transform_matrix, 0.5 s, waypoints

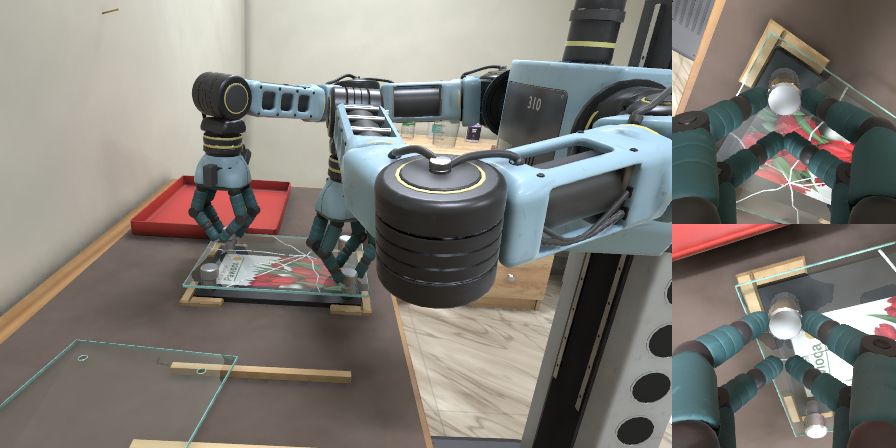R 564 -59 820, 0 0 -100, -97 26 0, 20, tips 19 -17 131, 19 19 131, -19 9 128, -19 -9 128. L 369 50 820, 0 0 -100, 86 52 0, 20, tips 18 18 131, 19 -18 131, -19 -7 127, -19 7 127. Base. Camera 409 670 1118, -4 -94 -35, -100 2 7
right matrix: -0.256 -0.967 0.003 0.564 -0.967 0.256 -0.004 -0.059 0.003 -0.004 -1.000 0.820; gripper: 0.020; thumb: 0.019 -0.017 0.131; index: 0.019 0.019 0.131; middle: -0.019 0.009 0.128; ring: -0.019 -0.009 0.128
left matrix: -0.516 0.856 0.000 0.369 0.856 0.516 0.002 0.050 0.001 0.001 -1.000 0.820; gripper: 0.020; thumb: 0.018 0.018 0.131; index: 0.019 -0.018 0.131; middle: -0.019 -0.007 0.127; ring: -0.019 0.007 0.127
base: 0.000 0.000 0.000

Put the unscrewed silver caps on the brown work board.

right matrix: 0.551 -0.834 -0.003 0.548 -0.834 -0.551 0.002 -0.061 -0.004 0.001 -1.000 0.823; gripper: 0.004; thumb: 0.019 -0.010 0.129; index: 0.019 0.006 0.128; middle: -0.019 0.007 0.128; ring: -0.019 -0.008 0.128
left matrix: -0.984 0.178 0.006 0.377 0.178 0.984 -0.001 0.063 -0.006 0.000 -1.000 0.823; gripper: 0.005; thumb: 0.019 0.011 0.129; index: 0.019 -0.009 0.128; middle: -0.019 -0.008 0.128; ring: -0.019 0.009 0.128
